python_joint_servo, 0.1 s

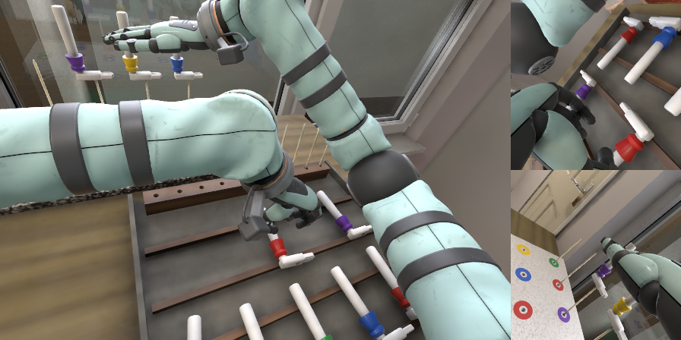R joints 96 47 -26 80 106 -86 19, 692 -83 212, 20 28 -94, 57 75 34, 25, tips 46 87 63, 22 121 81, 3 129 86. L joints 123 18 -74 83 118 -64 13, 449 -224 78, 2 0 -100, 8 100 0, 19, tips 13 -18 91, 14 -61 92, 5 -36 62. Torso joints 73. Base. Head -26 20. Camera 284 -42 382, 65 -41 -64, -40 -90 17
right.servo_j([1.678, 0.826, -0.456, 1.405, 1.847, -1.500, 0.329])
right.gripper.move(0.025)
right.move_thumb(0.046, 0.087, 0.063)
right.move_index(0.022, 0.121, 0.081)
right.move_middle(0.003, 0.129, 0.086)
left.servo_j([2.140, 0.315, -1.283, 1.440, 2.057, -1.120, 0.225])
left.gripper.move(0.019)
left.move_thumb(0.013, -0.018, 0.091)
left.move_index(0.014, -0.061, 0.092)
left.move_middle(0.005, -0.036, 0.062)
torso.move(0.073)
base.move(0.000, 0.000, 0.000)
head.move(-0.451, 0.351)

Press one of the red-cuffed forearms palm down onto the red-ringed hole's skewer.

right.servo_j([1.678, 0.827, -0.455, 1.407, 1.847, -1.500, 0.330])
right.move_thumb(0.047, 0.087, 0.063)
right.move_index(0.022, 0.121, 0.082)
right.move_middle(0.003, 0.128, 0.087)
left.servo_j([2.118, 0.308, -1.291, 1.445, 2.037, -1.104, 0.221])
left.move_thumb(0.013, -0.017, 0.091)
left.move_index(0.014, -0.061, 0.091)
left.move_middle(0.006, -0.036, 0.062)
base.move(0.000, 0.000, -0.001)
